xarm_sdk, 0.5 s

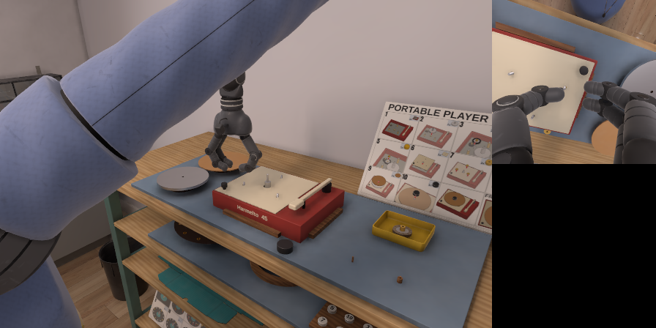R 680 -44 117, -1 0 -100, -22 98 0, 30, tips 0 -27 158, 15 25 160, -15 25 160. Base. Camera 29 -657 506, 69 61 -39, 65 -76 -3
arm.set_servo_cartesian([680.3, -44.3, 116.9, 180.0, -0.6, -167.3])
arm.set_gripper_position(165)
arm.move_thumb(0.0, -27.0, 158.3)
arm.move_index(15.2, 24.9, 159.9)
arm.move_middle(-15.2, 25.3, 159.7)
base.move(0.0, 0.0, 0.0)

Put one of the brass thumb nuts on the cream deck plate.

arm.set_servo_cartesian([746.3, -53.9, 117.3, 179.7, -0.2, -119.0])
arm.set_gripper_position(166)
arm.move_thumb(0.0, -27.1, 158.5)
arm.move_index(15.2, 25.1, 159.7)
arm.move_middle(-15.2, 25.7, 159.9)
